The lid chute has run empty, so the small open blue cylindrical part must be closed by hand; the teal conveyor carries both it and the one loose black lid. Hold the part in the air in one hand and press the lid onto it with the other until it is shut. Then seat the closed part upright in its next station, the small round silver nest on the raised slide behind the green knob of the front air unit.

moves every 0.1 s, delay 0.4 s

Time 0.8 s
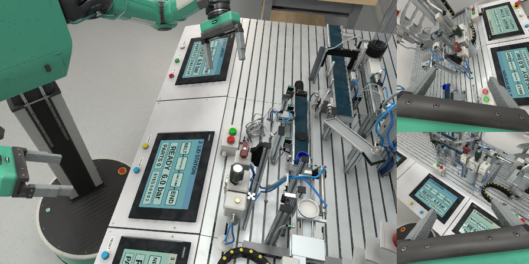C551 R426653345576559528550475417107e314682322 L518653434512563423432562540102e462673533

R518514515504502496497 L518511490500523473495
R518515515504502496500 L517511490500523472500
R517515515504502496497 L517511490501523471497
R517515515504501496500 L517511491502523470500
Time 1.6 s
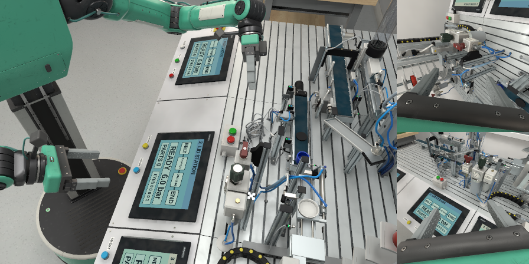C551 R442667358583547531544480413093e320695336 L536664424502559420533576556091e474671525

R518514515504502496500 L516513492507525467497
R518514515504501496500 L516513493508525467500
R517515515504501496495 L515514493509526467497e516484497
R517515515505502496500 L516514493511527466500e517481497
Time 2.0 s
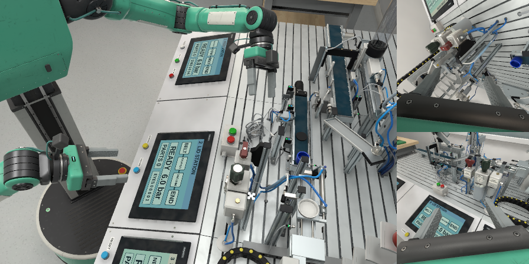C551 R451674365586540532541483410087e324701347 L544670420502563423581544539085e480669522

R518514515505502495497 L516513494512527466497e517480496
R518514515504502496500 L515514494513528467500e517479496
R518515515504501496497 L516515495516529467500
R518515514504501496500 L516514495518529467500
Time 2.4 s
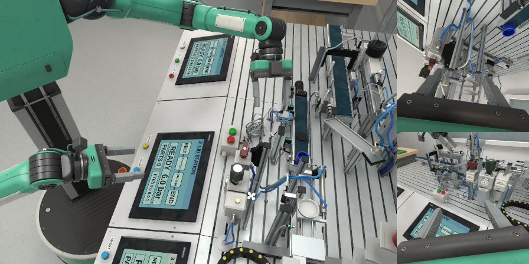C551 R460681371589533532538487409082e327705356 L552677417507572431600494503079e487662520

R517515514504502496497 L516514495519530468495
R517514515504502496500 L516515495522531469500
R517514515504502496497 L516514496524530470497e517481485
R518515515504502496500 L516514497526530471500e513495481
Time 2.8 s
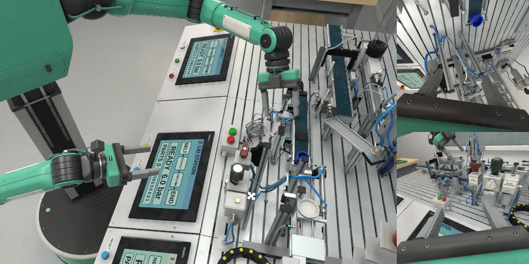C551 R468688378591526533536491407076e331707364 L560684414517581444577454456076e495651518

R517515514504501497500 L516515497528530472500e510506477
R515513512504501497500 L517516496527527476500
R514511512503501497496 L516518495525523480497
R512510511502501497500 L516521496520517484500
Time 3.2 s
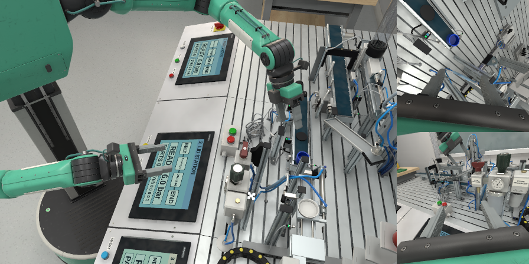C551 R477695385593518531533495406070e335709371 L567692412533587464522456413068e502643512

R510508509502501497500 L516524496514512489500
R508507508502501498500 L513525496508507493500
R506505506502501499500 L510523496503503497500
R504504504502501499500 L507517497
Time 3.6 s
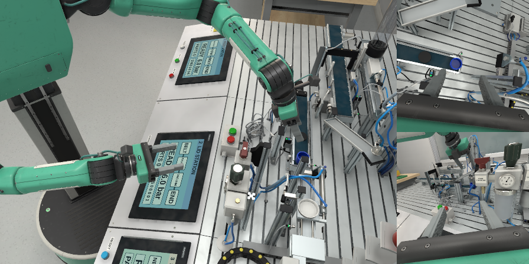C551 R484700390594512531531498405066e339708373 L576700410550585482480491402065e505648503

R502502503 L504510499500500499500
R500500502 L501504500
R499499501 L499501500
hold
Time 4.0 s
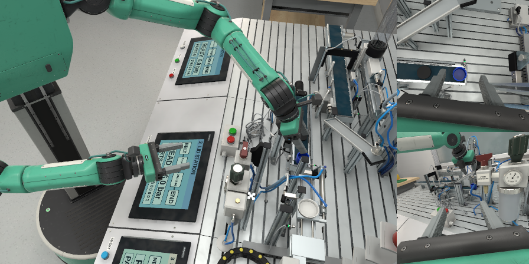C551 R487703392595509530530500405066e342707374 L581711409553583485473500404065e505654497

hold
hold
hold
R498498501
R497497501 L497497501
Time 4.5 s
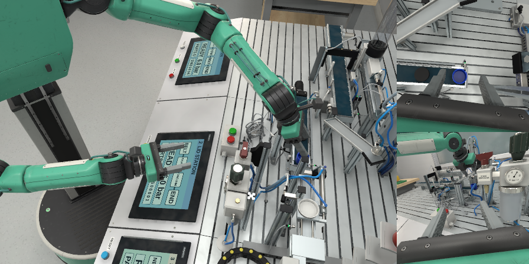C551 R488704393595509530530500405066e342707374 L582712409554583485473500404065e504655496

hold
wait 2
L500503500
L501508500500500500497
L502515501
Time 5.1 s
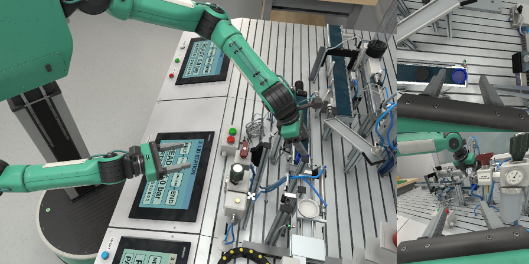C551 R488703393595509530530500405066e342708375 L581712409554583485473500404065e504655497

L503521502500500500497
L503523501
L502523501500500500497
L501519501
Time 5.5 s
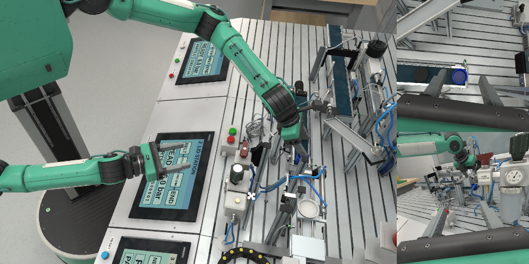C551 R488703393595509530530500405066e342708375 L582716409554583485473500404062e504657495

L499516500
L498511500
L498506500
L499502501
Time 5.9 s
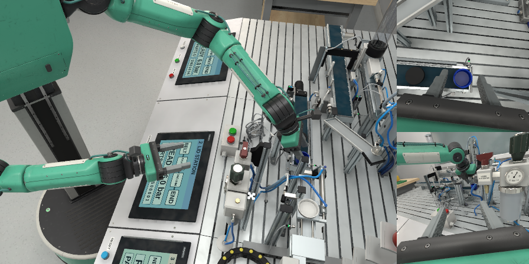C551 R488703393595509530530500405066e342708375 L584727409553583485473500404058e503661492

hold
hold
L498498500500500500460
L498498500500500500460
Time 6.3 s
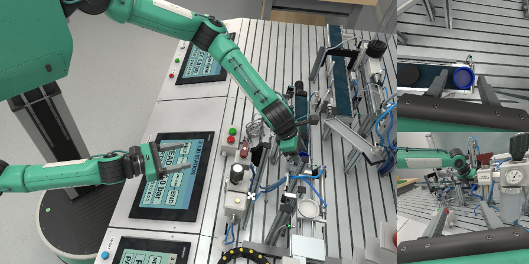C551 R488703393595509530530500405066e342708375 L584731409553583485473500404058e502663491

L499498500500500499460
L499498500500500499490
L498499500500500500490
L498499501500500500490
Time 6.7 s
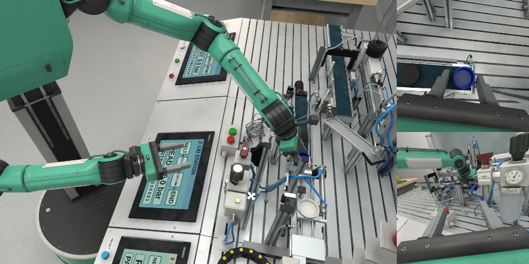C551 R488703393595509530530500405066e342708375 L584731409553583485473500404038e502663491

hold
hold
hold
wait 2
L499492500
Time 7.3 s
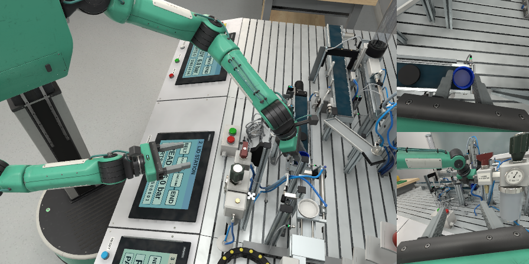C551 R488703393595509530530500405066e342708375 L584731409554583485472500404038e502663492

L499485500
L499473501
L497464501e504489508
L491459503500502500500
L484461506500504500500
L474469510500507500500
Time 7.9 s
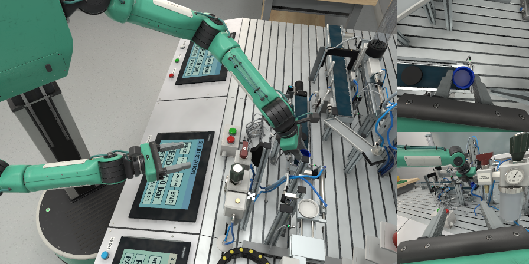C551 R488703393595509530530500405066e342708375 L584725409554583485472501404038e503660493

L464479513500510500500
L455487516500512500500
L450492518500513501500
L448494518500514501500
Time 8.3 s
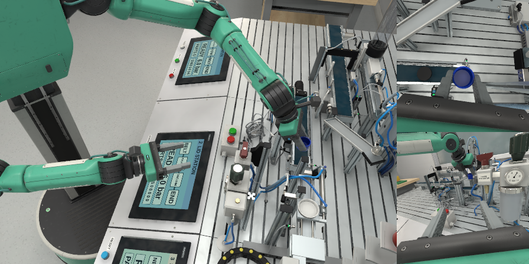C551 R488703393595509530530500405066e342708375 L578709412553583482467501406038e504650503

L447495517500515501500
L447496516500515501500
L447496513500515501500
L449496505500515501500
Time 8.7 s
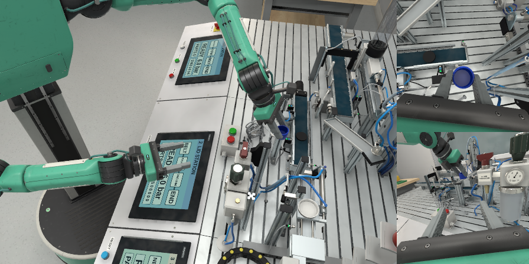C551 R488703393595509530530500405066e342708375 L557705419549583472450501414038e504626517

L451496495500516501500
L454498481500518500500
L457499470500518500500
L459500465500518500500
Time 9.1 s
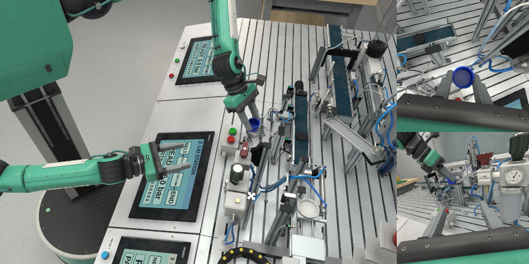C551 R487703393595509530530500405066e342708375 L535703423541583462432500427038e504599516

L460500463500518500500
L463499466499517500500
L469499471499514500500
L477499479500510500500
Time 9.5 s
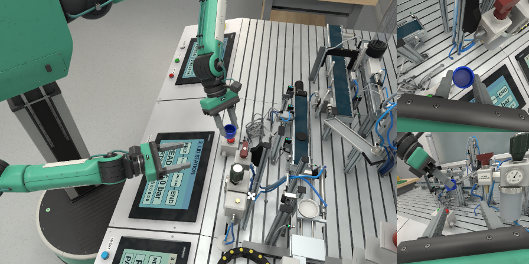C551 R488703393595509530530500405066e342708375 L517703411529583453415501448038e505609517

L485499487500506500500
L493499494500503500500
hold
hold
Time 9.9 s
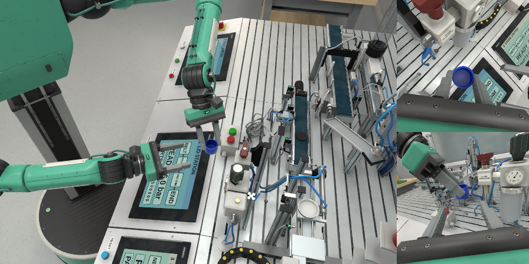C551 R488703393595509530530500405066e342708375 L504703398518583448406500467038e502636517

L498499501
R500499501500500499497
R505499501
R512499501
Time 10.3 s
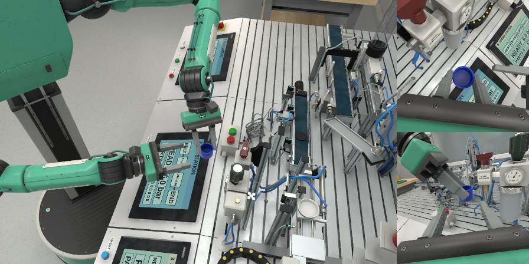C551 R488703393595509530530500405066e342708375 L502703397517583447405500470038e501639516

R521500502
R525501503
R517500503500500500496e520490491
Re508492485
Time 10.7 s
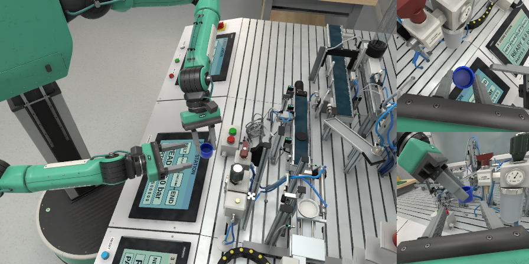C551 R491703393595508530530500405066e345707374 L502703397517583447405500469038e501639516

R499499500500500501496e505493483 L498498500
R508499502e513491488
R517501505e522488493
R517500506e520489496
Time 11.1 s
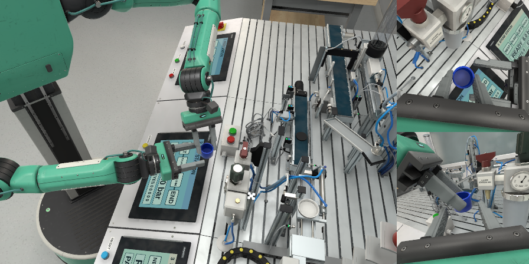C551 R498704394595508530530500405059e353703370 L502703397517583447405500469038e501639516

R511500504e514492497
R503500502e507496499
Re503498500 L497498500
hold
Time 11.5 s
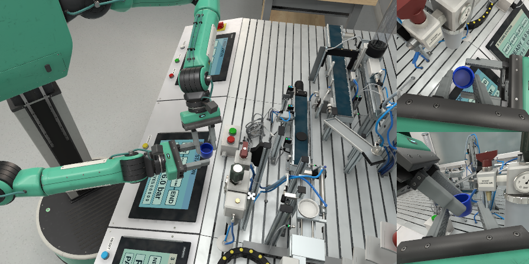C551 R504704396595509530530500405055e359699366 L502703397517583447405500469038e501638516

R499498500500500500460
R499498500500500500460
R499498501500500500460
R498499499500500499490
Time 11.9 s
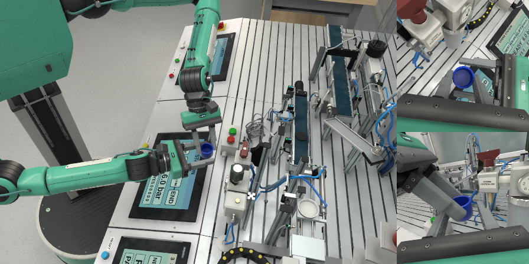C551 R505705396595509530530500405055e360698366 L502703397517583447405500469038e501639516

R498498499500500499490
R498498499500501500490 L498499501500501500500
hold
hold
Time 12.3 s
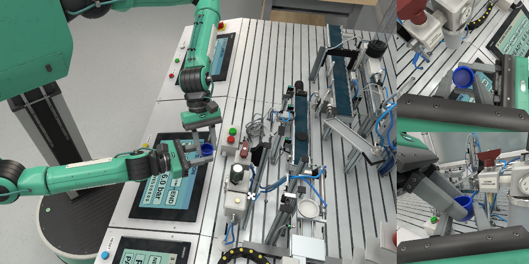C551 R506705397595509530530500405038e361698365 L502703397517583447405500469038e501639516

hold
hold
hold
L498499501500500500520
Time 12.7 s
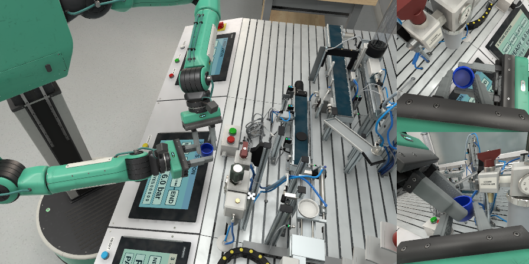C551 R506705397595509530530500405038e360698367 L502703397517583447405500470038e501638516

hold
hold
hold
L499496501
L498492502
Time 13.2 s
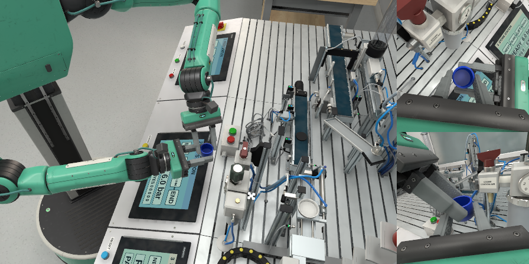C551 R506705396595509529530500404038e360698367 L502703397517583447405500470058e501638516

L498487505500499500500
L500481508500498500500
L505479512500496500500
L511481516500493500500
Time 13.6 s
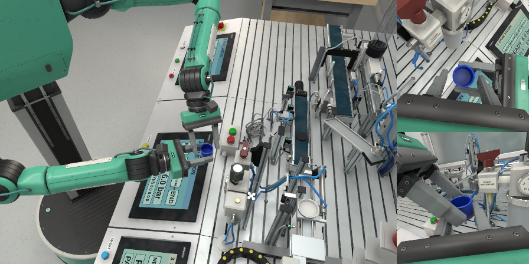C551 R506705396595509529530500404038e360698367 L502702397517583447405500470058e502636517

L519487520501489500500
L525495522501485500500
L530500524500483500500
L532501525500482500500
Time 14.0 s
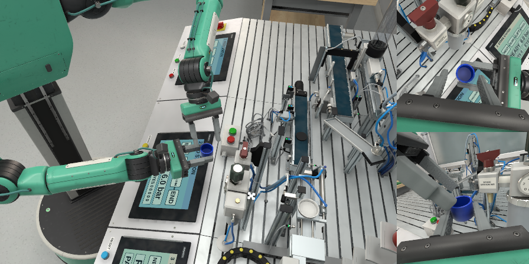C551 R506705396595509530530500404038e360698367 L504695401519583447406500465058e504617518

L533502526501482500500
L533502526501482500500
L534502524501482501500
L536503522501483501500
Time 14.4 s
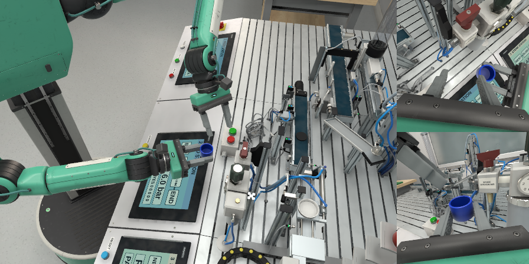C551 R505705396595509529530500404038e360698367 L516693411530583454417500445058e504598516

L539506519501483502500
L542507515502483503500e503520502
R499499500 L545508512502483504500
L548509509502484505500
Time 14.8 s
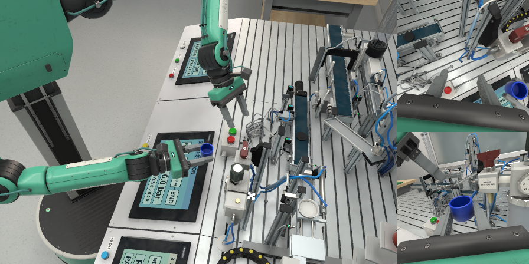C551 R506704396595509530530500404038e360698367 L532695422541584465435500424058e503593516

L549509509502484505500
L549509509502483505500
L548509510502484505500
L547510509502484505500
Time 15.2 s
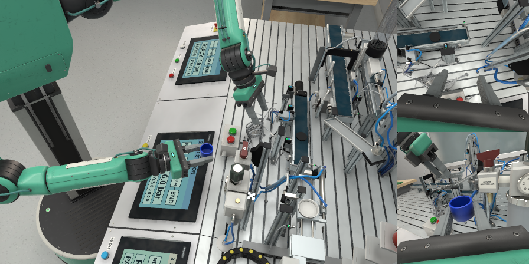C551 R506705396595509529530500404038e361698367 L552699428543587478456499410058e504604517

L543512507502485504500
L536517505502488503500
L528522504502490502500
R498498501 L517528502501494501500
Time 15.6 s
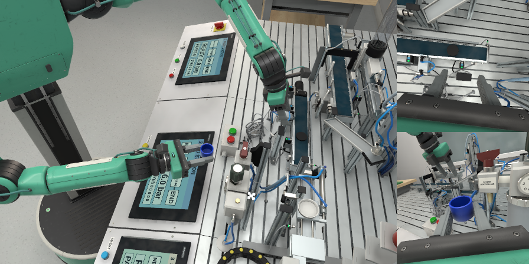C551 R506705396595509529530500404038e360699367 L574704433539592490480498402058e504636513

L509531501501497500500
L503530501
L499524500
L498515500500500499500
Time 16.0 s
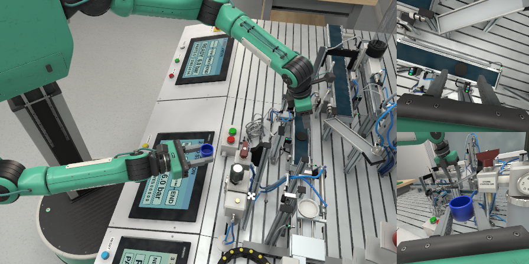C551 R506705396595509529529500404038e360699367 L588713435534594499497500400058e505651501

L498508500
hold
hold
hold
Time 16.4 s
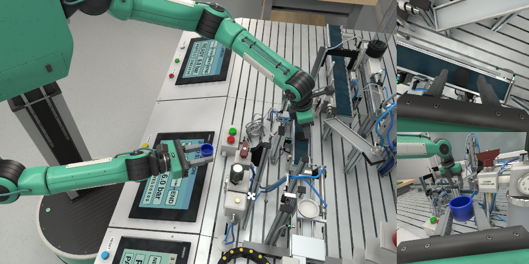C551 R506705396595509529530500404038e360699367 L590726435534594500499501400058e504656497

L499501500500500500497
L499505500500500500495
L499508500
L498508501
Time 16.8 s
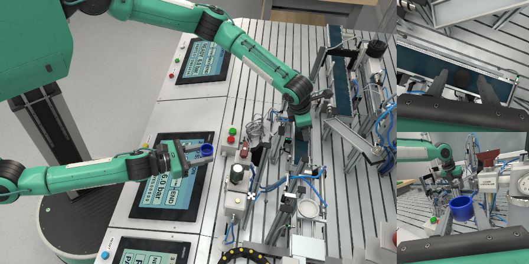C551 R506705396595509530530500404038e360699367 L590727435534594500499500400058e504657497

L498506501
L498504500
L499501500
hold
